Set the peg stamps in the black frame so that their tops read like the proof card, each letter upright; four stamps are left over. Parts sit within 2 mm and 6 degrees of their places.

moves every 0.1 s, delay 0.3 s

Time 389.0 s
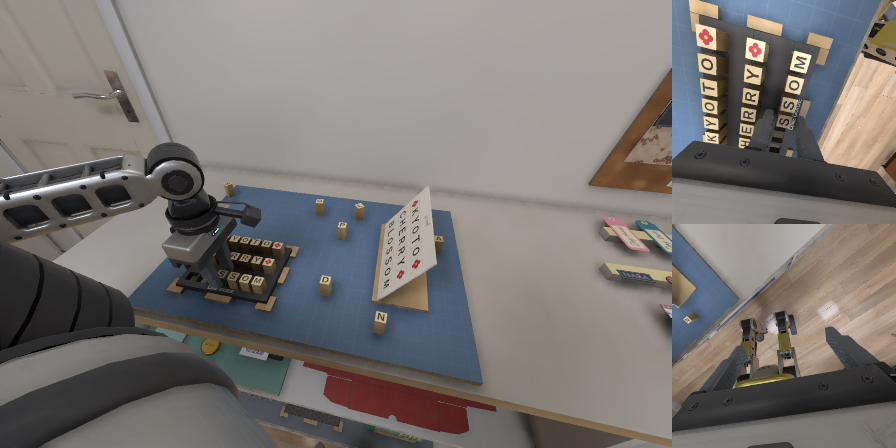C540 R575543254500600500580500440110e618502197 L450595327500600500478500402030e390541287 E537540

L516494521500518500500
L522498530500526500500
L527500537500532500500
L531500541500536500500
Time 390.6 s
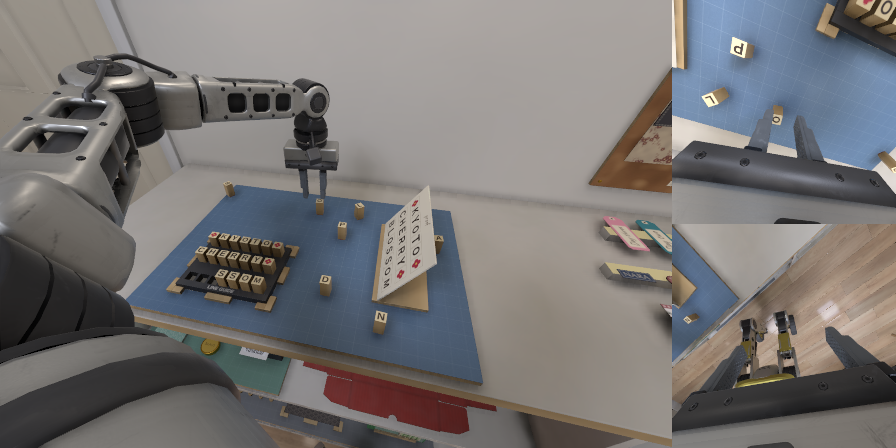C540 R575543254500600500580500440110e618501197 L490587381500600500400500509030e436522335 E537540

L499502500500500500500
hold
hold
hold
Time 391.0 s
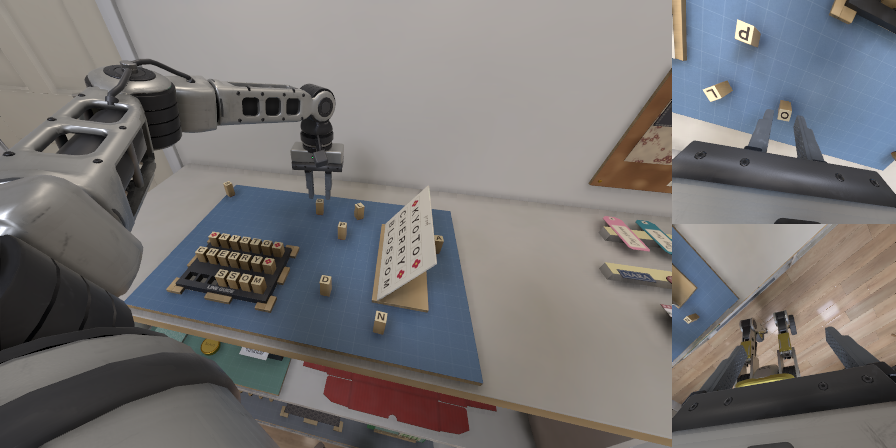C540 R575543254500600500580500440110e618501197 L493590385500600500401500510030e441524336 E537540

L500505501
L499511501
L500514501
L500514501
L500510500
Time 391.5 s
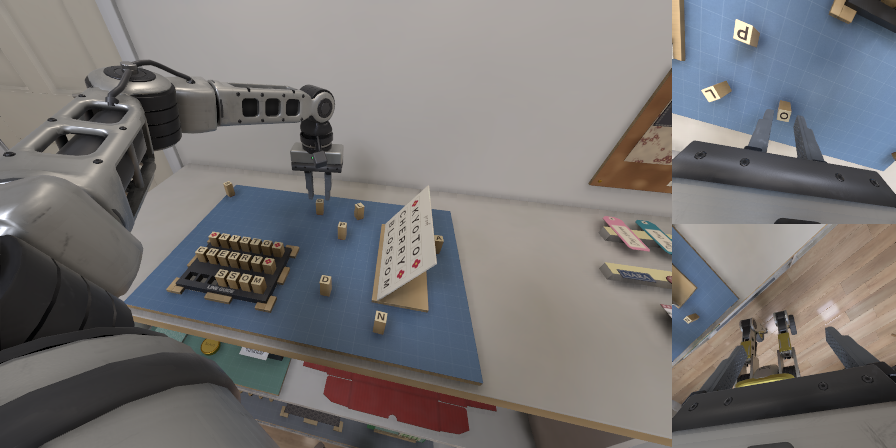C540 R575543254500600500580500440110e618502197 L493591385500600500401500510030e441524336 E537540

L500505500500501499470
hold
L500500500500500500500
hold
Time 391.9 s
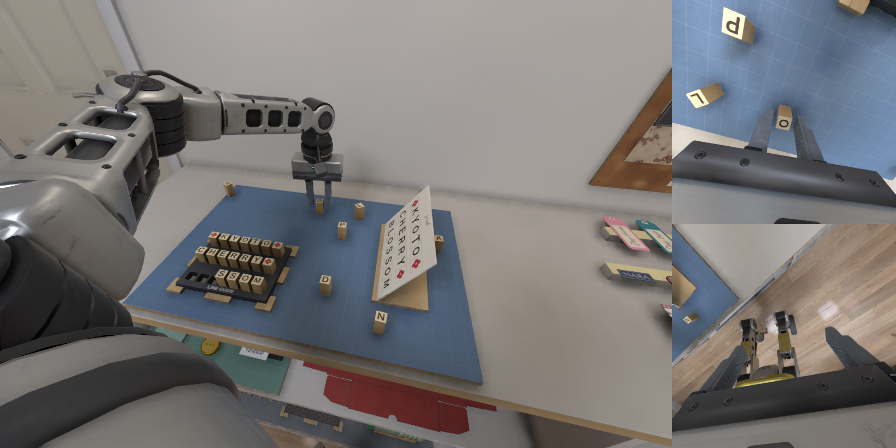C540 R575543253500600500580500440110e618502197 L493597386500600500401500510030e442526337 E537540

L500499500
L500492500
L500484500
L500476500e497489498
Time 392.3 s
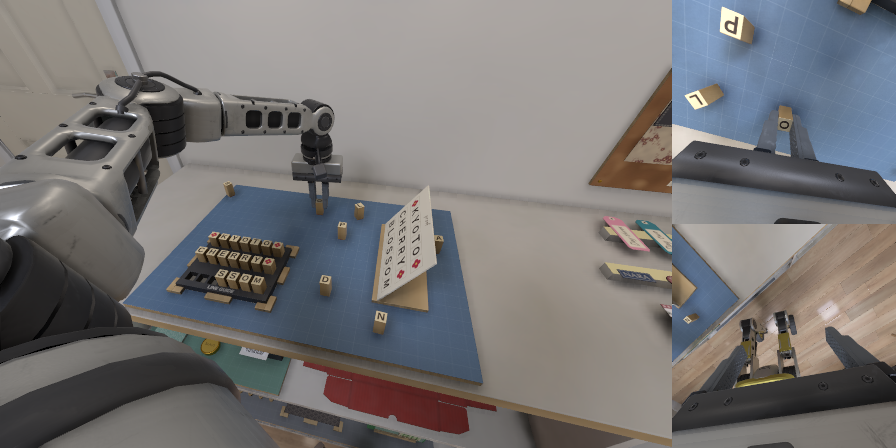C540 R575543254500600500580500440110e618501197 L493597386500600500401500511017e442527337 E537540

L499472499500499500500e497486498
L495477494500495500500
L490486488500490500500
L482494479500482500500
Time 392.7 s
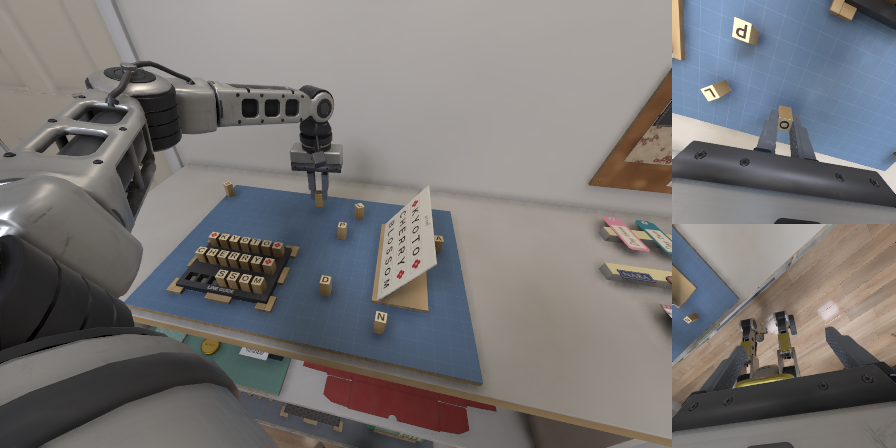C540 R575543254500600500580500440110e618502197 L493589386500600500401500511017e441524336 E537540

L475498471499474500500
L469500463499467500500
L465500459499463500500
L464500457499462500500
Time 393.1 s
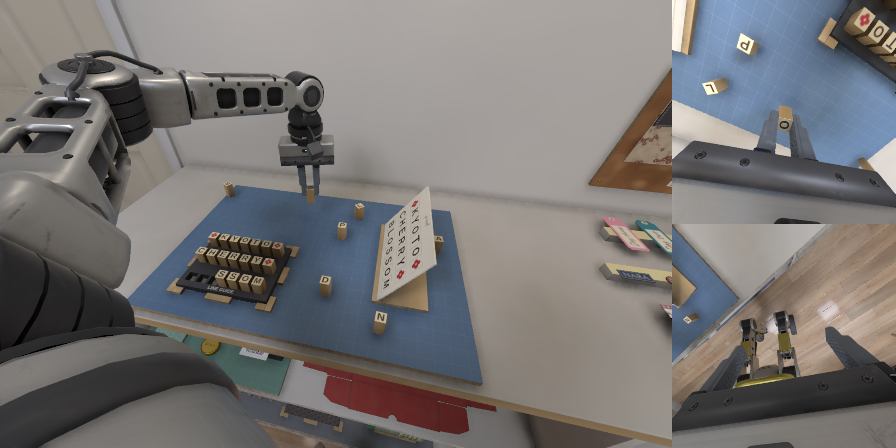C540 R575543253500600500580500440110e618502197 L486584378500600501401500489017e433521333 E537540

L464501457499462500500
L464501457499462501500
L463500457499462501500
L463500457499466500500e468526454
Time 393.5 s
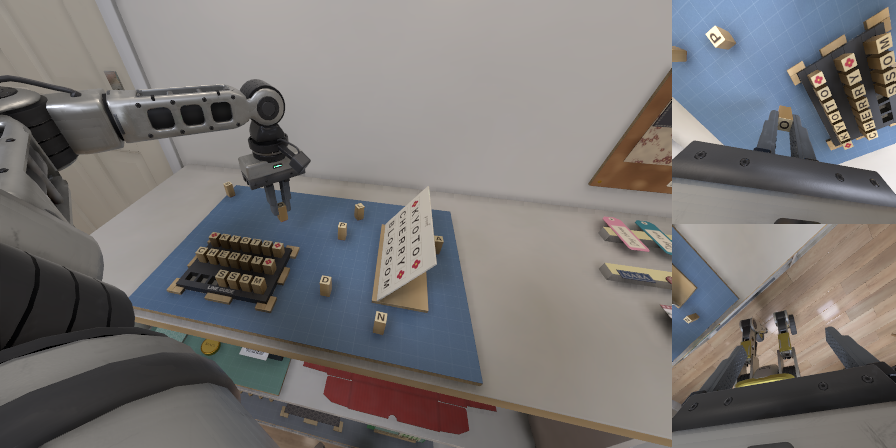C540 R575543254500600500580500440110e618502197 L471584360501600500421501439017e413526322 E537540

L464500458499472500500e473529452
L469501463499480500500
L473501469499488501500
L481505478499494501500e489504469
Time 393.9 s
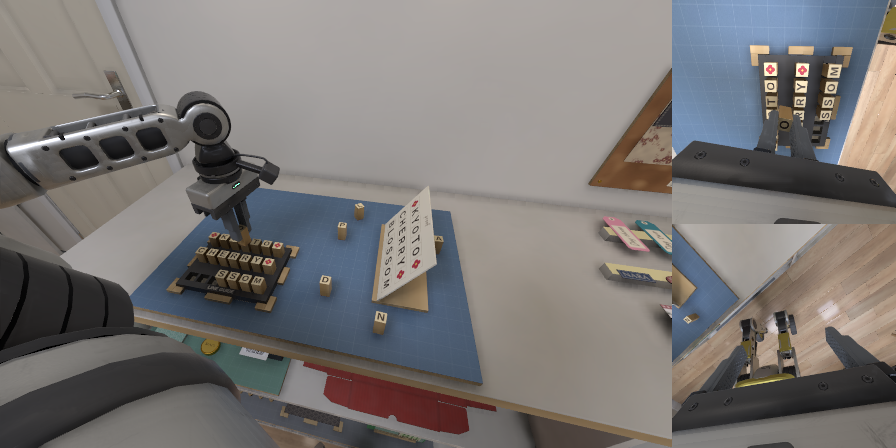C540 R575543254500600500580500440110e618502197 L457584344500600501458501409017e397535304 E537540

L488510486
L494517494
L498520499
L500515500
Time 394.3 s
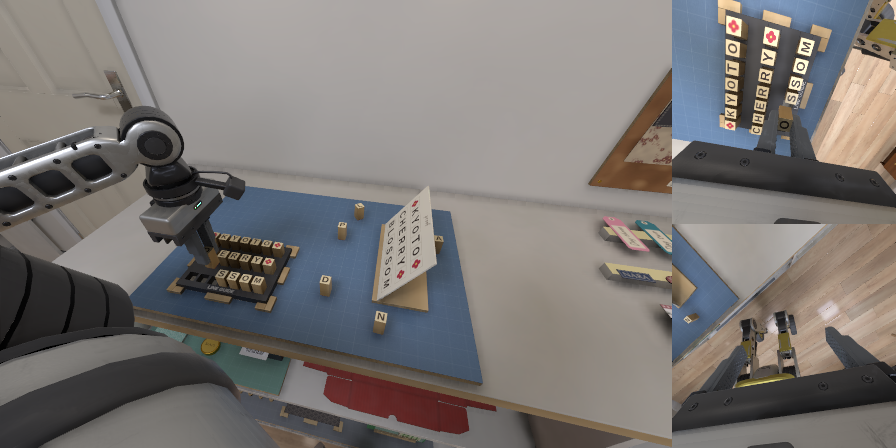C540 R575543254500600500580500440110e618502197 L445586330500600500479500402017e390543286 E537540

L500508500
L500503500
L500502500
hold
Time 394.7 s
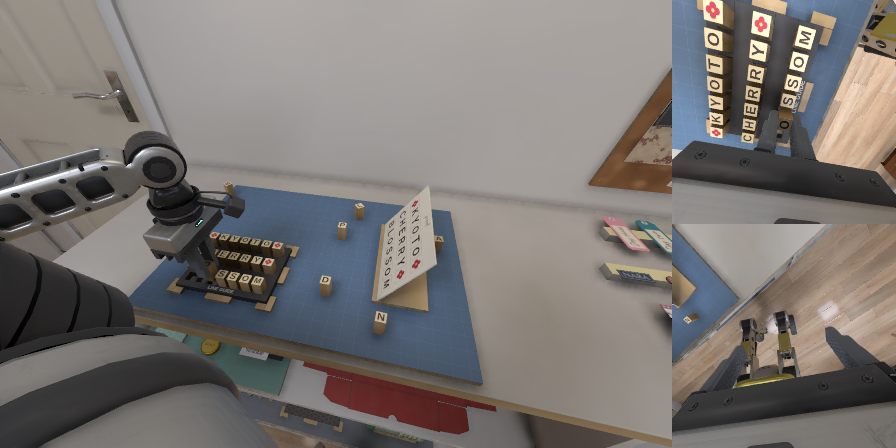C540 R575543254500600500580500440110e618502197 L444592328500600500479500402017e389542283 E537540

L500500500
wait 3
L500502500
L500505500
L499508500
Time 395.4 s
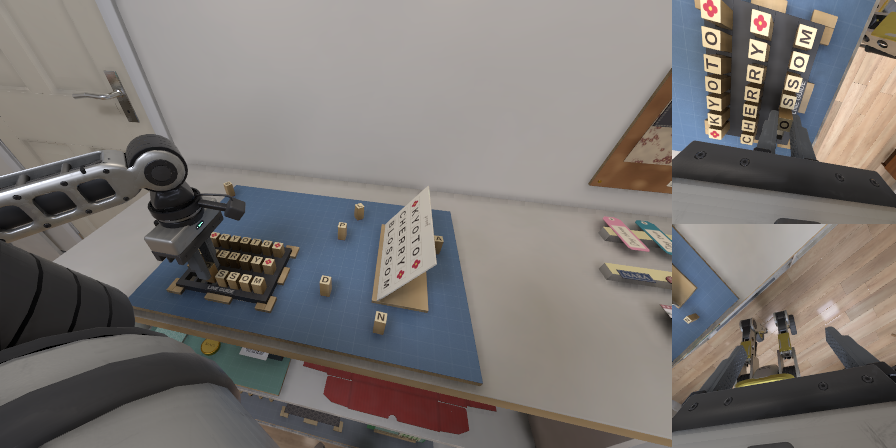C540 R575543254500600500580500440110e618502197 L444593329500600500479500402017e389542283 E537540

L499509500
L500510500
hold
L500502500
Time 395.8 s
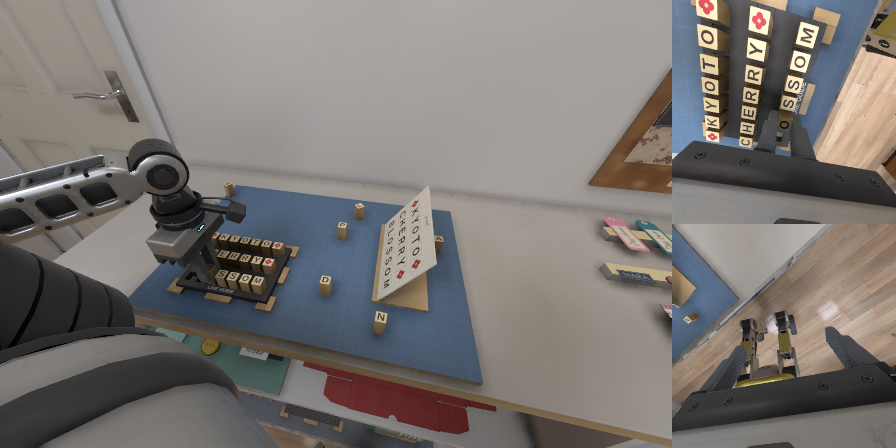C540 R575543254500600500580500440110e618502197 L444595328500600500479500402017e389542282 E537540

hold
hold
L500501500500500500513
hold
hold
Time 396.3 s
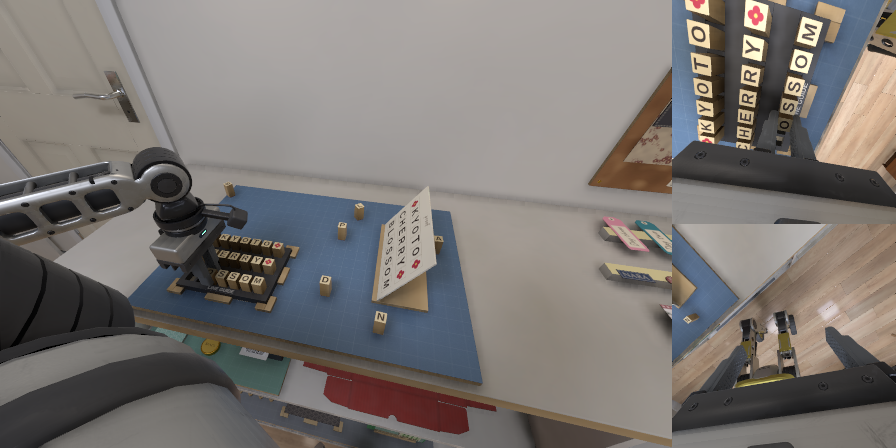C540 R575543254500600500580500440110e618502197 L444598329500600500479500402017e389541283 E537540

hold
L500497500
L500492500e500504499
L500486500e500505499
L500480500
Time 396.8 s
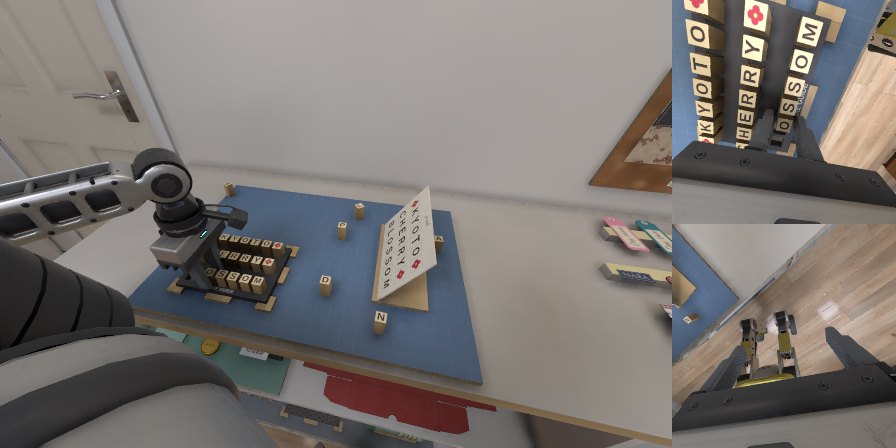C540 R575543253500600500580500440110e618502197 L444598328500600500479500402030e389541282 E537540

L504480502500499500500
L510485507500497500500
L518491514500494500500
L527496520500492500500
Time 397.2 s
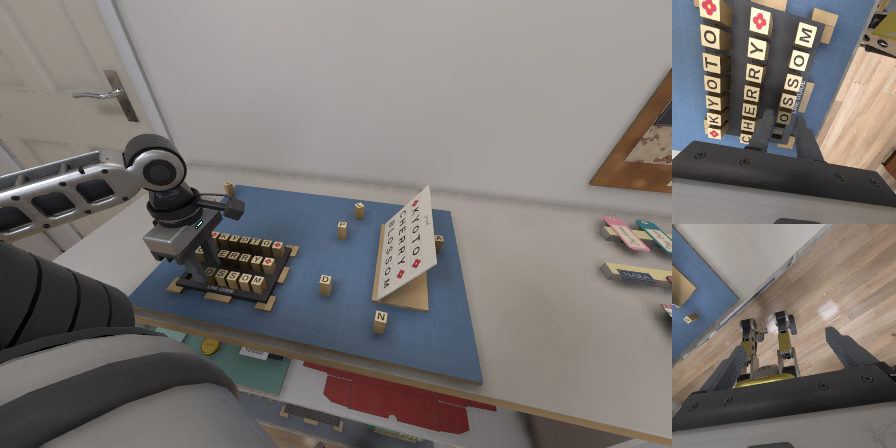C540 R575543254500600500580500440110e618501197 L444592328500600500479500402030e389542282 E537540

L536499526500489500500
L543500530500487500500
L547500533500486500500
L548501533500486499500
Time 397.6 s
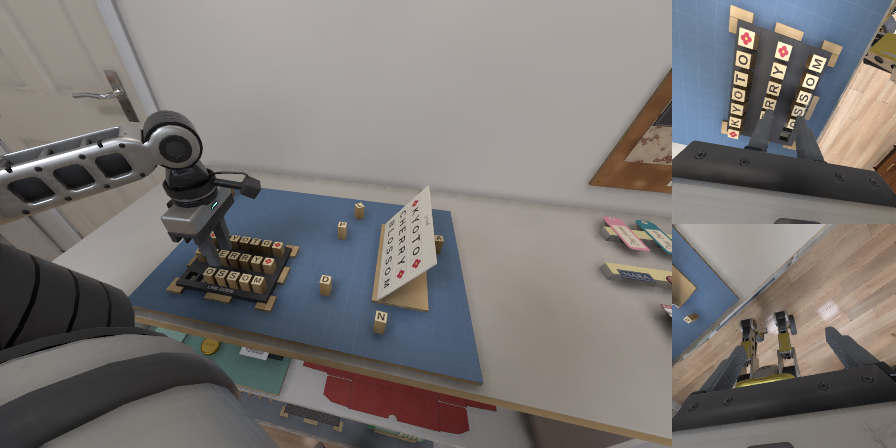C540 R575543254500600500580500440110e618501197 L452587334500600500487500401030e392538294 E537540

L548500533501486499500e543479541
L547500534501485500500
L547499535501485500500
L547500533500486499500
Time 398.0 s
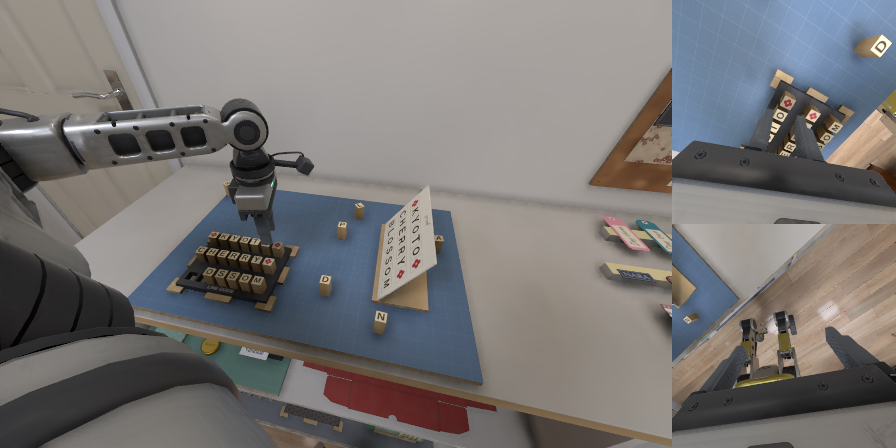C540 R575543253500600500580500440110e618501197 L469587346500600500505500400030e407529317 E537540

L547500533500487499500
L547500534500489500500e556493519
L544500532501491500500
L538500527501494499500
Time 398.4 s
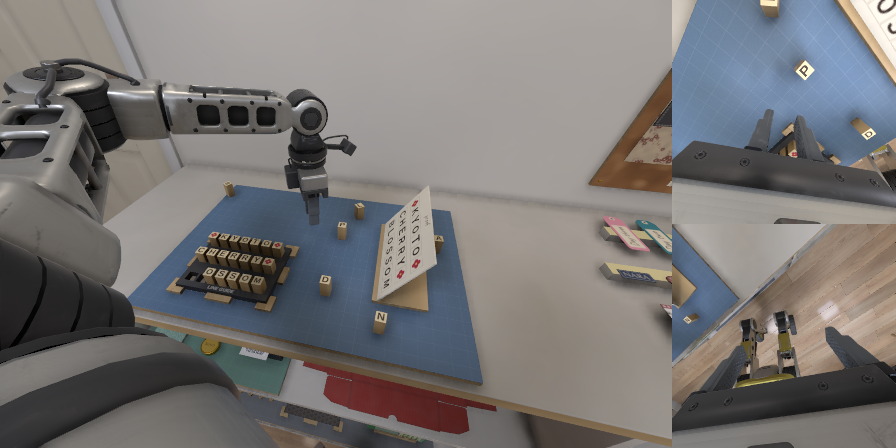C540 R575543254500600500580500440110e618501197 L493587363500600500529500404030e428522332 E537540

L528503521501497499500
L519507515
L510509509
L503506503
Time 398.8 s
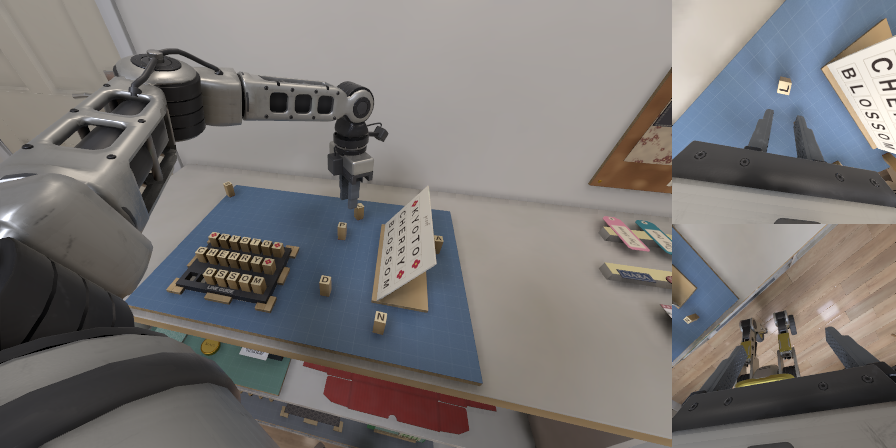C540 R575543254500600500580500440110e618502197 L512587376500600500543500410030e452521338 E537540

L500503501
L499501500500500500500
hold
hold
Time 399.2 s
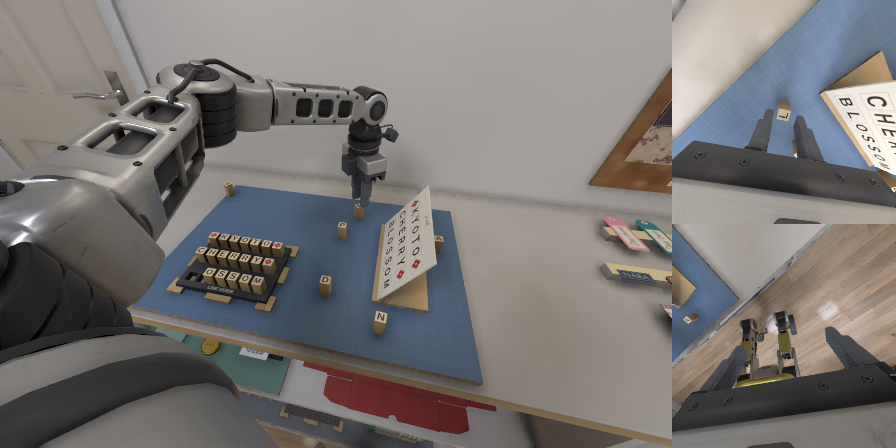C540 R575543253500600500580500440110e618502197 L518590380500600500543500410030e459524339 E537540

L499505500
L499511501
L499515501
L500514500
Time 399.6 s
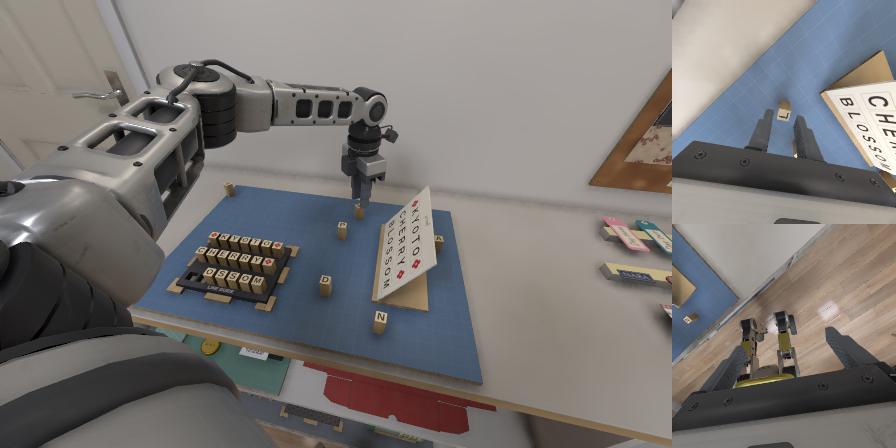C540 R575543254500600500580500440110e618502197 L517591380500600500543500410030e459524339 E537540

L500510500
L500505500500500500470
hold
hold
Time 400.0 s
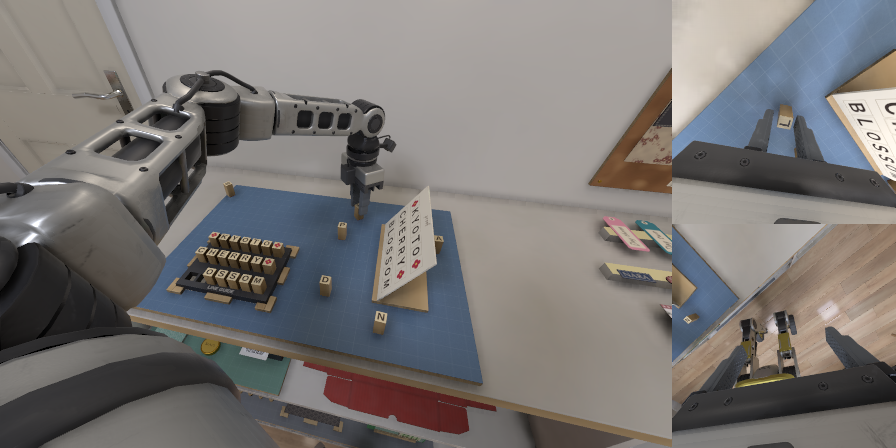C540 R575543254500600500580500440110e618502197 L517597380500600500543500410030e460527339 E537540

hold
L500499500
L500492500
L500484500
L500476500e498487499
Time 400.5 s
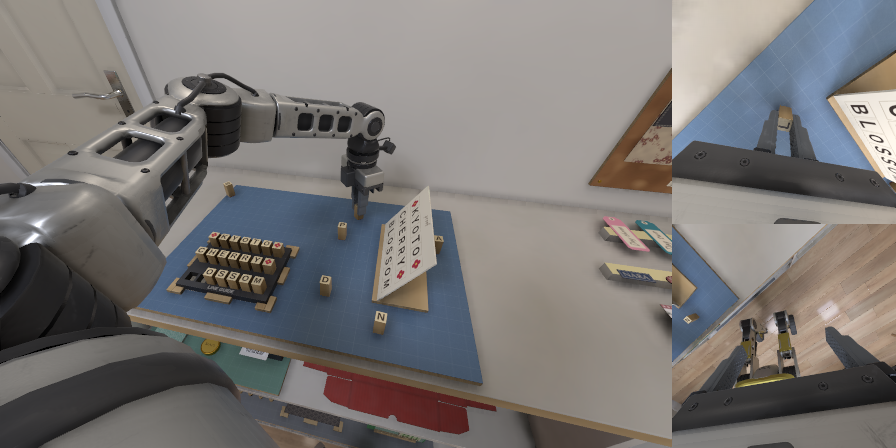C540 R575543254500600500580500440110e618502197 L517598380500600500543500410017e460527339 E537540

L499473499e497483498
L494477495500502500500e491488499
L486486490500504500500e480492498
L475493485500507500500
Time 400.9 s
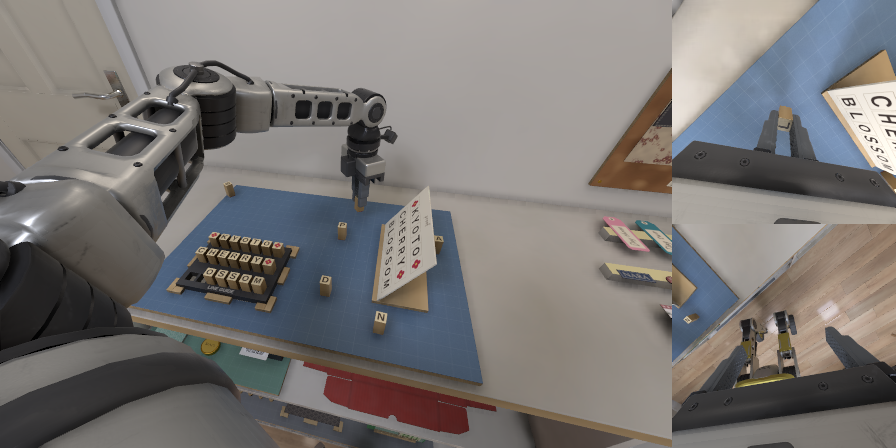C540 R575543254500600500580500440110e618502197 L517590380500600500543500410017e459524339 E537540

L465498478499510500500
L456500472499512500500
L451500469500514500500
L449500468500514500500
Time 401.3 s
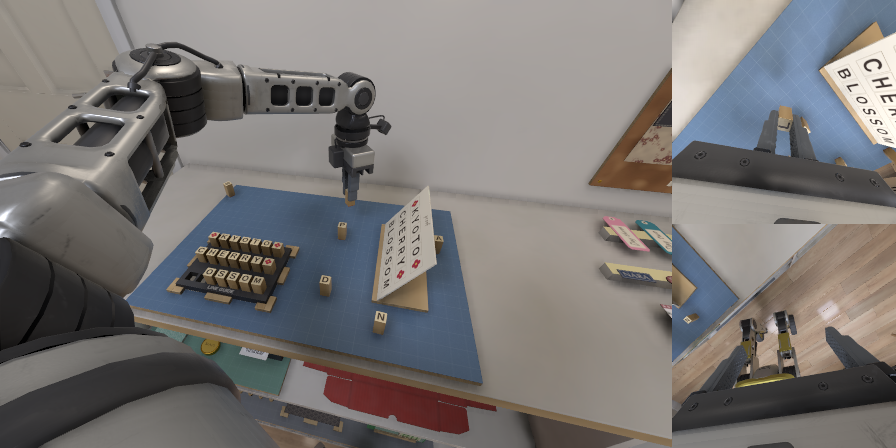C540 R575543254500600500580500440110e618502197 L509584375500600501536501407017e450520338 E537540

L449500467499514501500
L449500467499515501500
L449500468500515501500
L449501467500514501500
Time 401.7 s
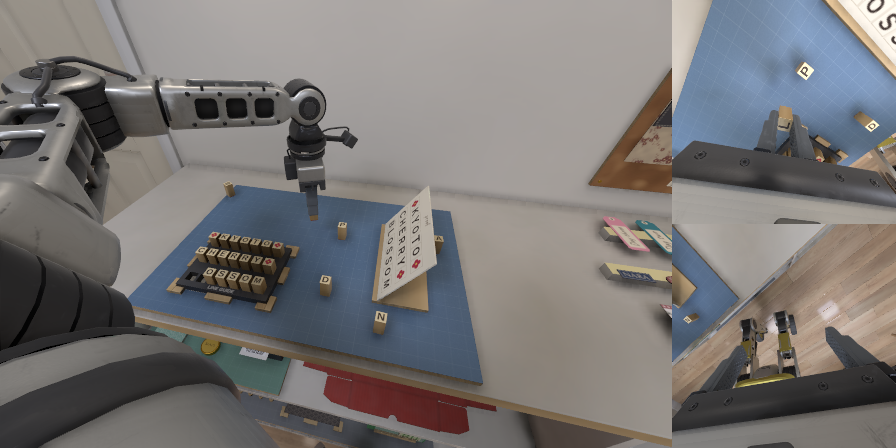C540 R575543254500600500580500440110e618502197 L487584361501600501516501401017e426522330 E537540

L449500467499514500500
L449500468499513500500e464527447
L449500469499511501500e471530445
L455501471499507501500
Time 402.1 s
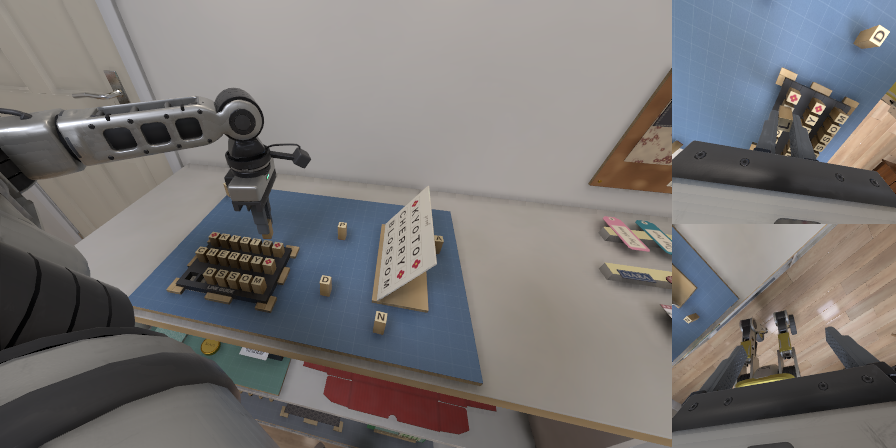C540 R575543254500600500580500440110e618502197 L465584347500600501494501400017e404530314 E537540

L463501476500504501500
L473505483e490502466
L483510490e494496478
L492516496e497498488
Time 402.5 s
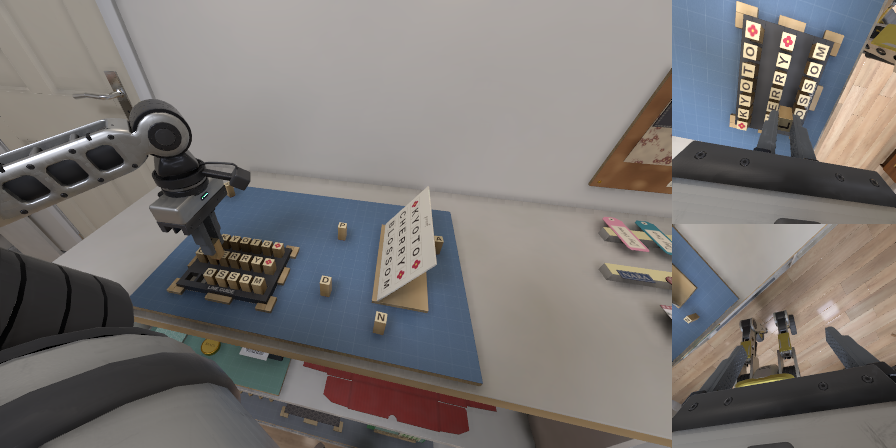C540 R575543254500600500580500440110e618502197 L445584334501600500480501402017e391542290 E537540

L497520499e499500494
L499516500
L500508500
L500503500
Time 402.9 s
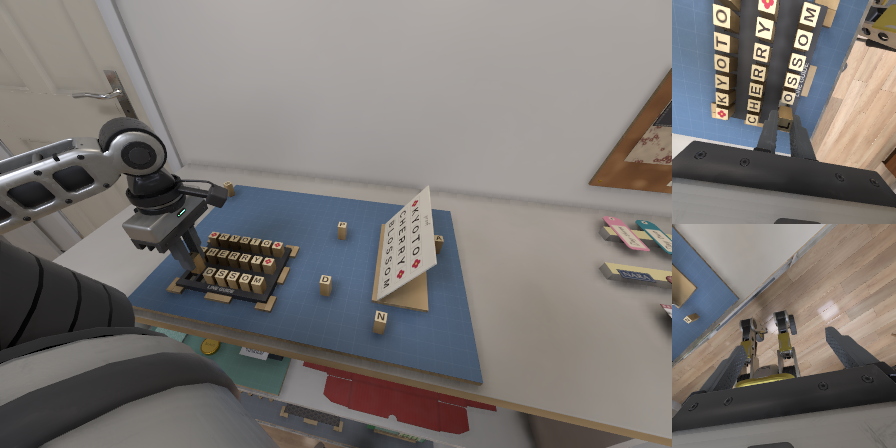C540 R575543254500600500580500440110e618502197 L439589330500600500479500402017e388542279 E537540

hold
hold
L500501501500501500500
L500503501
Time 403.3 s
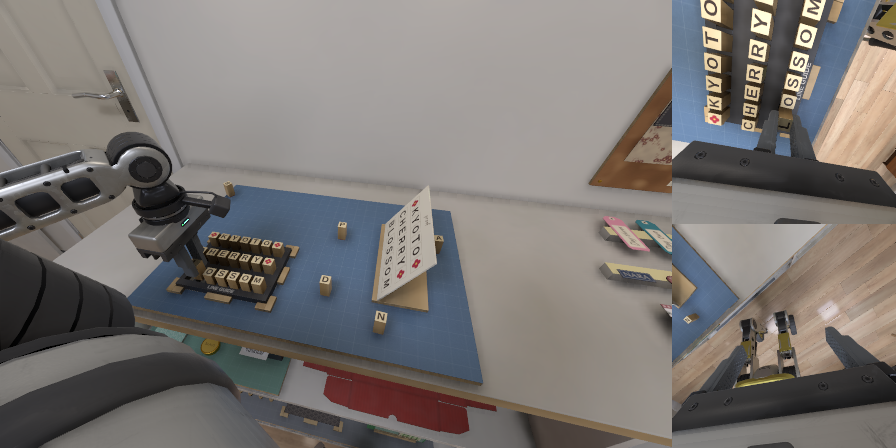C540 R575543254500600500580500440110e618501197 L438593330500600500479500402017e388542278 E537540

L500505500
L500508500
L500510500
L500510500
hold
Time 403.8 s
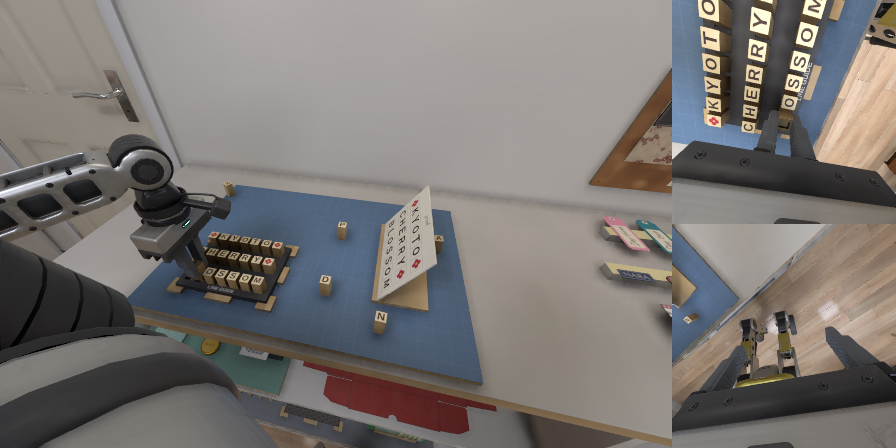C540 R575543254500600500580500440110e618501197 L438594330500600500478500402017e388542278 E537540

hold
hold
L500501500500500500513
hold
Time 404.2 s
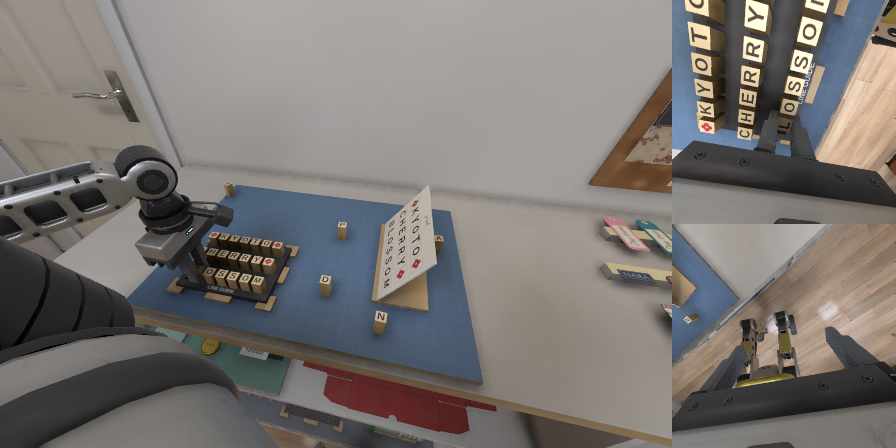C540 R575543254500600500580500440110e618502197 L438597330500600500478500402017e388542278 E537540

hold
hold
L500497500
L500492500
L500486500
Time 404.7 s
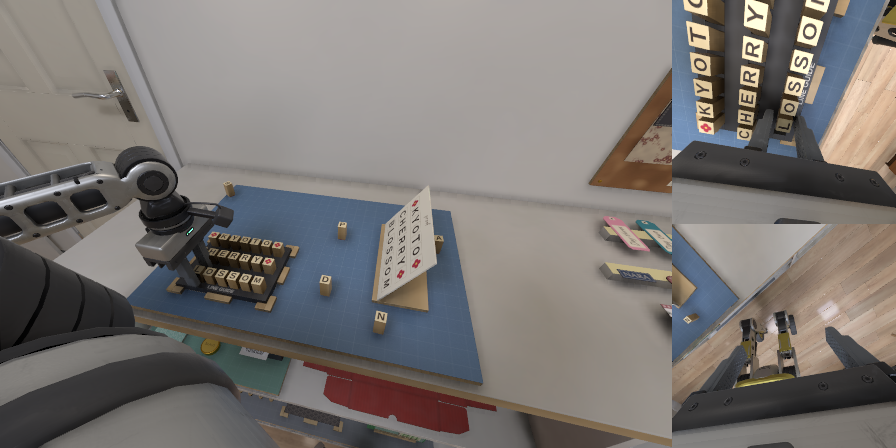C540 R575543253500600500580500440110e618502197 L438598330500600500478500402030e388542278 E537540

L500481500e501503501
L500480503499498499500e502503505
L500484508499492499500e502500509
L499491517500484499500e502498512
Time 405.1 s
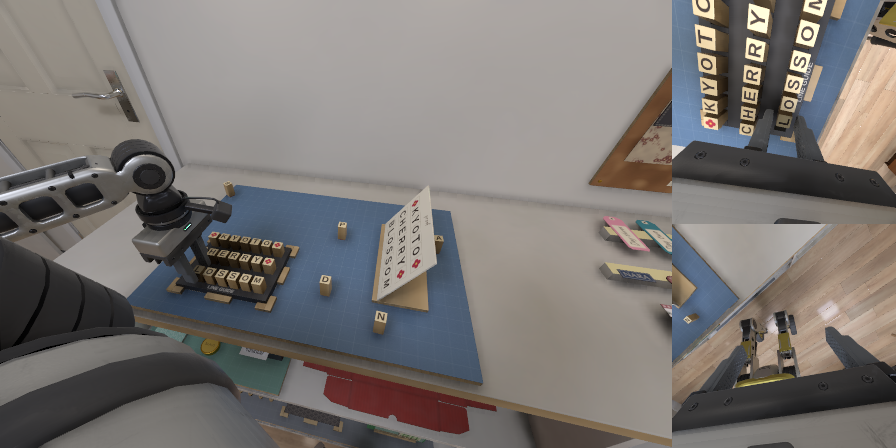C540 R575543254500600500580500440110e618501197 L438594330500600501478500402030e388541278 E537540

L497497526500476499500e504499517
L496500533500468498500
L496500539501462497500
L495500542501459497500
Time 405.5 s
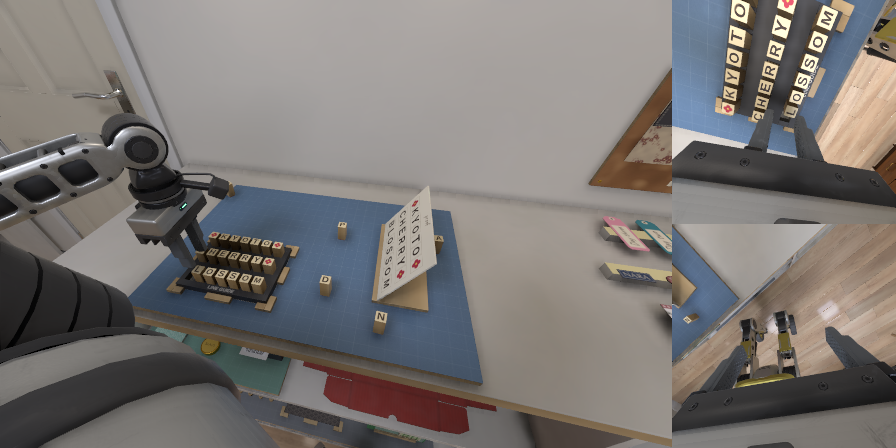C540 R575543254500600500580500440110e618502197 L438587334501600500491500400030e389542281 E537540

L495500543501458498500
L495500544502458498500e511494526
L494500544502457498500e511494524
L494500544503457499500e512490524
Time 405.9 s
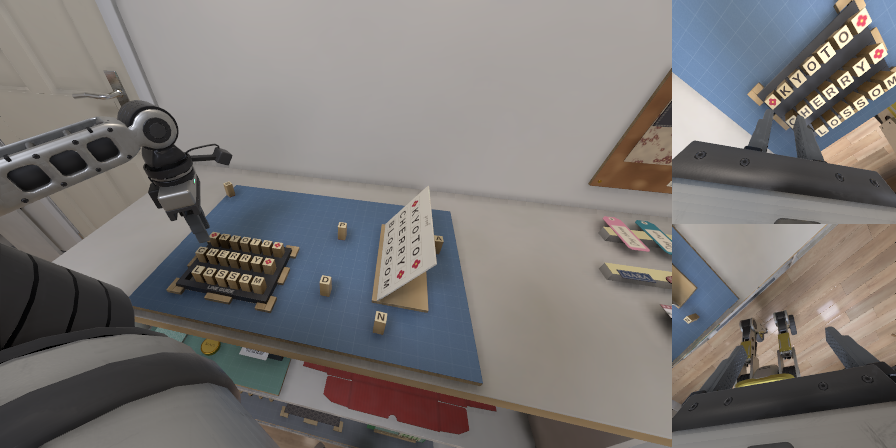C540 R575543254500600500580500440110e618502197 L436587350505600502545500410030e391539291 E537540

L494501543503458500500e514489524
L494500543503458500500
L493500543503458500500
L493501543503458500500
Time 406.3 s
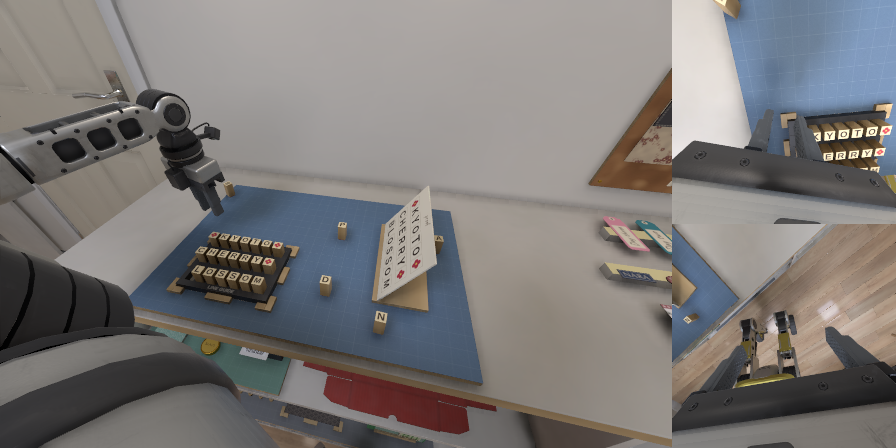C540 R575543253500600500580500440110e618502197 L434587370504600507590500456030e396536303 E537540

L493500543504458501500
L494500540503461501500
L494501534502466501500
L495503526502474501500
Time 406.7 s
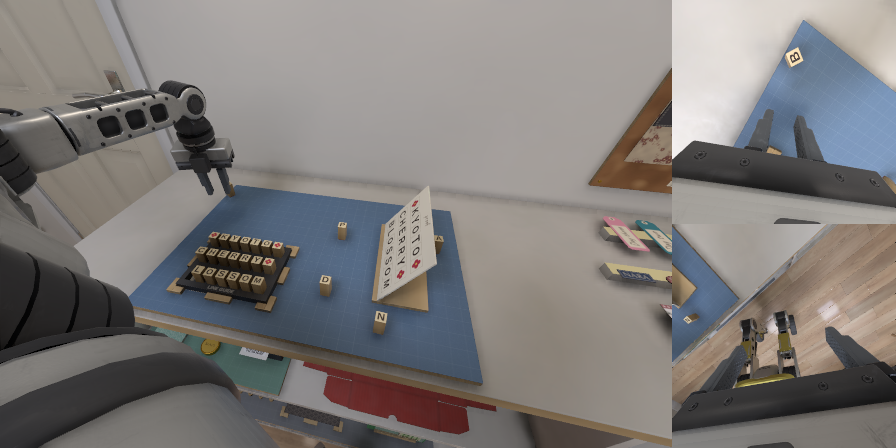C540 R575543254500600500580500440110e618502197 L431587386499599511599500511030e405530315 E537540

L497507517502483501500
L499509509501490501500e515498510
L499507503
L500502501
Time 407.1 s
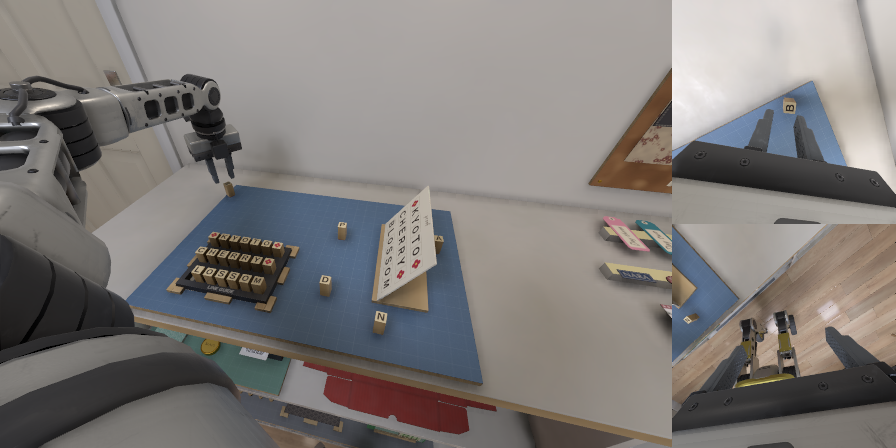C540 R575543253500600500580500440110e618502197 L428588404490599512576500565030e419527327 E537540

hold
hold
L500506500
L500512499
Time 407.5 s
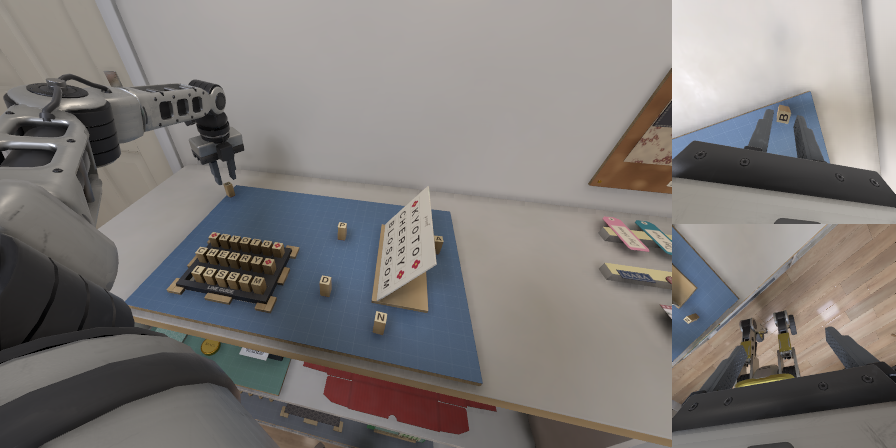C540 R575543254500600500580500440110e618502197 L428591406488599512570500571030e423527329 E537540

L500515500
L500514500
L500509500
L500505500500500500470
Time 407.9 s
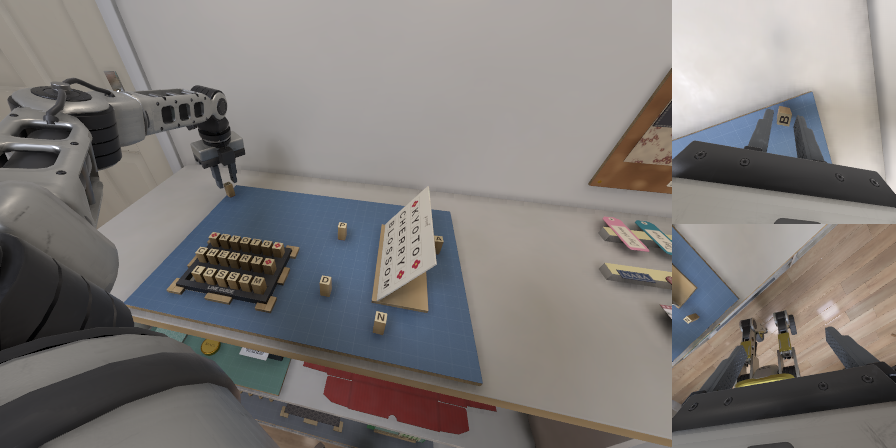C540 R575543253500600500580500440110e618502197 L428594406488599512570500571030e423528329 E537540

hold
hold
hold
L500499500
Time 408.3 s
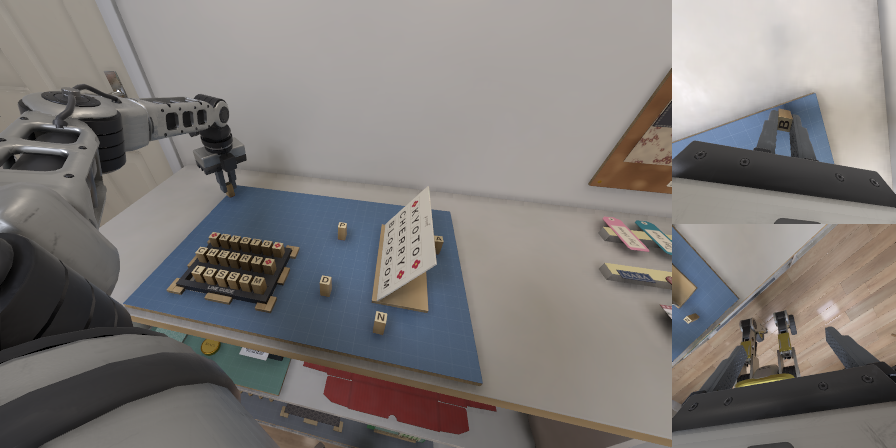C540 R575543254500600500580500440110e618502197 L428598406488599512570500571017e424529330 E537540

L500493500
L500485500
L500476500
L500472499500501500500
L500477494500505500500
L501486489500511500500
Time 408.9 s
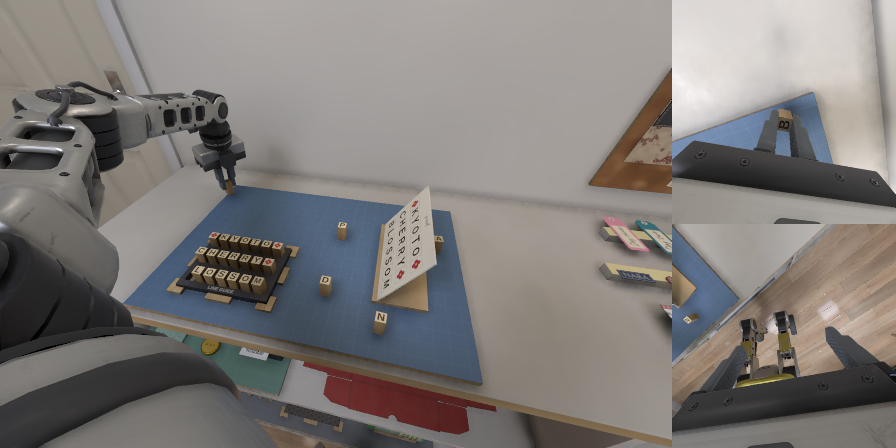C540 R575543253500600500580500440110e618502197 L428594406488599512570500571017e423528329 E537540

L501494480500521500500
L502498472499529500500
L503500465499535500500
L504500461500540500500
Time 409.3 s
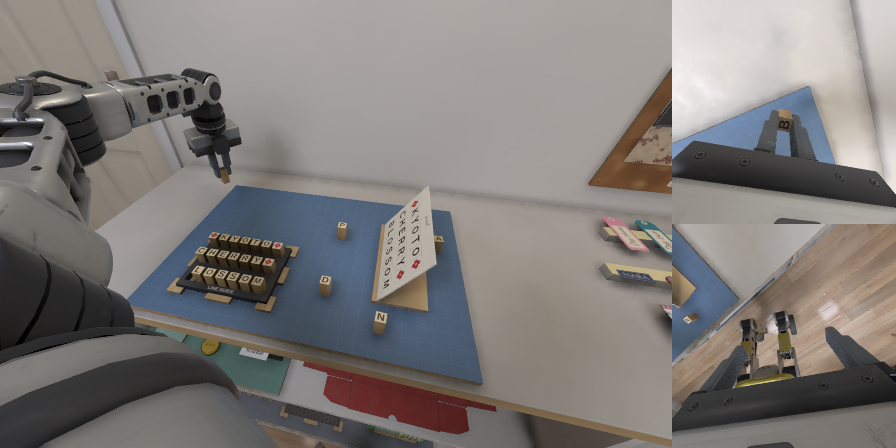C540 R575543254500600500580500440110e618502197 L428585404489599513576500565017e418526326 E537540

L503500459500542500500
L503500458499542500500e476519465
L504501458499542500500e480520467
L505501457499542500500e483518467
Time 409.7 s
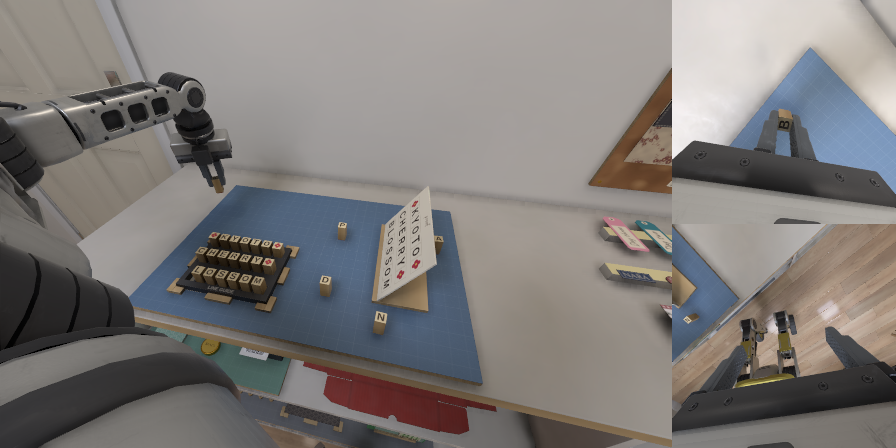C540 R575543254500600500580500440110e618502197 L429584389497598517598500518017e403531313 E537540

L504500457499542500500e487516470
L503500457499542500500
L503500457499542500500
L503500457499542500500e493511473
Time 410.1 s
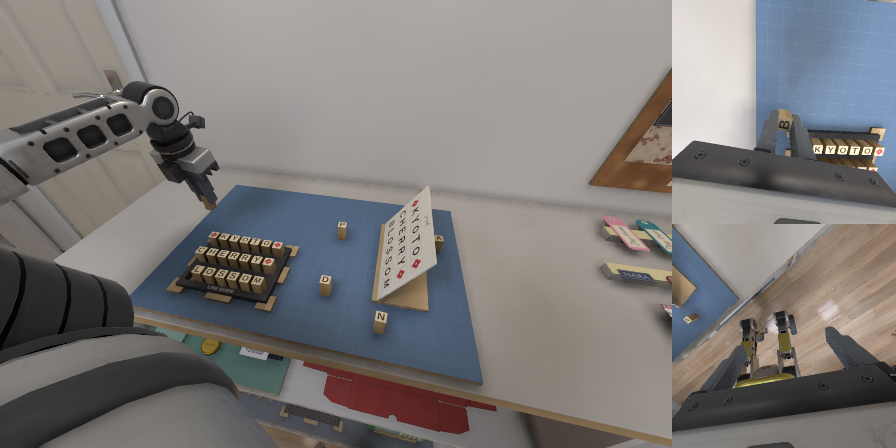C540 R575543254500600500580500440110e618502197 L431584370507598516590501456017e394539298 E537540

L502500457499543500500e494511473
L502500457499542500500e495508474
L502501462499537500500
L502501469500530500500e496494481
